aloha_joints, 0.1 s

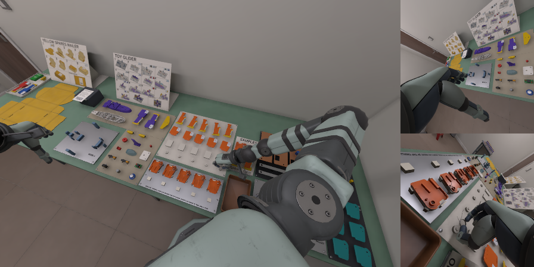R joints 97 81 25 122 -1 12 -115, 319 -283 35, -1 1 -100, 77 64 0, 5, tips 15 25 90, 15 50 92, 6 37 55, -8 34 50. L joints 158 28 28 113 39 -9 -16, 520 212 389, 0 0 -100, -100 0 0, 81, tips 13 10 103, 18 -89 104, 3 -89 105, -11 -90 102. Torso joints 828. Base. Head -31 54. Camera 116 -40 748, 50 -30 -81, -52 -85 0
[2.752, 0.490, 0.487, 1.976, 0.672, -0.159, -0.277, 1.00, 0.013, 0.010, 0.103, 0.018, -0.089, 0.104, 0.003, -0.089, 0.105, -0.011, -0.090, 0.102, 1.695, 1.411, 0.438, 2.125, -0.012, 0.216, -2.006, 0.07, 0.015, 0.025, 0.090, 0.015, 0.050, 0.092, 0.006, 0.037, 0.055, -0.008, 0.034, 0.050, 0.828, 0.000, 0.000, 0.000, -0.549, 0.948]

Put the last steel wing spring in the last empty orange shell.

[2.749, 0.490, 0.487, 1.973, 0.671, -0.160, -0.279, 1.00, 0.013, 0.010, 0.103, 0.018, -0.089, 0.104, 0.003, -0.089, 0.105, -0.011, -0.090, 0.102, 1.674, 1.410, 0.416, 2.224, -0.040, 0.303, -2.071, 0.00, 0.015, 0.030, 0.089, 0.016, 0.046, 0.089, 0.006, 0.037, 0.054, -0.008, 0.035, 0.049, 0.828, 0.000, 0.000, 0.000, -0.548, 0.948]
